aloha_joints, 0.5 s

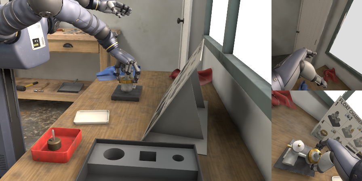R joints 112 26 -118 109 64 -68 99, 553 -82 89, -1 1 -100, 99 -15 -1, 53, tips 15 12 125, 24 80 125, 7 81 125, -10 41 57, -22 41 51. L joints -24 133 49 142 55 -93 173, 489 242 346, 86 -15 -50, -29 -93 -23, 96, tips 15 12 123, 21 -106 124, 4 -106 125, -13 -107 122, -28 -104 102. Torso joints 573. Base. Camera 719 -1099 396, -12 94 -33, 99 13 1
[-0.421, 2.330, 0.850, 2.476, 0.952, -1.622, 3.012, 1.00, 0.015, 0.012, 0.123, 0.021, -0.106, 0.124, 0.004, -0.106, 0.125, -0.013, -0.107, 0.122, -0.028, -0.104, 0.102, 1.958, 0.459, -2.064, 1.904, 1.124, -1.189, 1.735, 0.55, 0.015, 0.012, 0.125, 0.024, 0.080, 0.125, 0.007, 0.081, 0.125, -0.010, 0.041, 0.057, -0.022, 0.041, 0.051, 0.573, 0.000, 0.000, 0.000]

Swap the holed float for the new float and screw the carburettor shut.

[-0.421, 2.329, 0.850, 2.475, 0.952, -1.620, 3.010, 1.00, 0.015, 0.012, 0.123, 0.021, -0.106, 0.124, 0.004, -0.106, 0.125, -0.013, -0.107, 0.122, -0.028, -0.104, 0.102, 1.884, 0.160, -2.017, 1.516, 1.518, -1.719, 2.472, 0.39, 0.017, 0.023, 0.123, 0.023, 0.075, 0.125, 0.006, 0.075, 0.124, -0.010, 0.042, 0.056, -0.021, 0.041, 0.052, 0.572, 0.000, 0.000, 0.000]
